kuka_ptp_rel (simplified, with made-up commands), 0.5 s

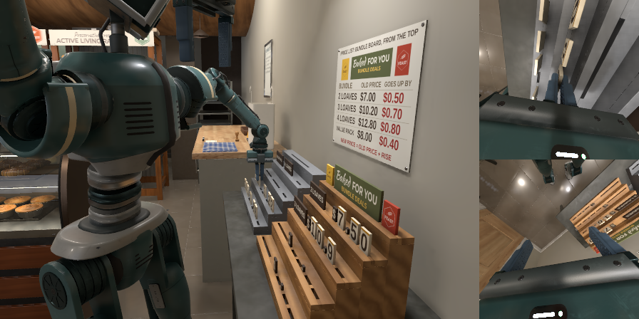R joints 144 29 -97 104 -39 98 -104, 301 -81 1343, 0 0 -100, 0 100 0, 110. L joints 55 113 -108 79 121 -46 -109, 93 699 913, 0 0 -100, 86 50 0, 7. Torso joints 493. Base. Camera 571 -542 1288, -41 89 -22, 91 42 0

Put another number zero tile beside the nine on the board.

R: PTP_REL {A1 0.03, A2 0.12, A3 0.01, A4 0.08, A5 0.01, A6 0.01, A7 0.00}
L: PTP_REL {A1 -0.82, A2 1.67, A3 2.48, A4 1.46, A5 -1.07, A6 -1.54, A7 0.87}
L: GRIP(0.0)
